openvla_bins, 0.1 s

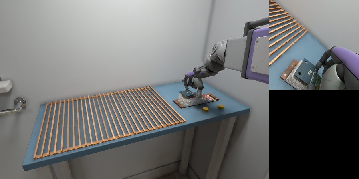R 243 17 718, 2 89 45, -33 -42 84, 20, tips 17 20 105, 17 75 105, 7 35 82, -9 30 75, -18 31 67. Base. Camera 396, -1 -89 -45

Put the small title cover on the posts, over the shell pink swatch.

129 130 129 128 128 128 48 128 128 128 128 128 128 128 128 128 128 128 128 128 128 128 128 128 128
